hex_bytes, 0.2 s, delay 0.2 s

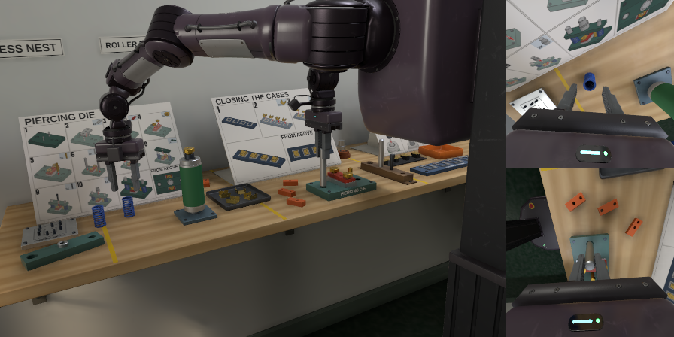R 181 280 1085, 0 100 -1, -44 0 90, 18. L -349 315 994, 0 100 0, 100 0 -7, 48. Base. Camera 399, -1 28 96, 100 5 0

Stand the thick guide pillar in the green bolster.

7FD7F6849800800800FFF80080080080080080090C800800800
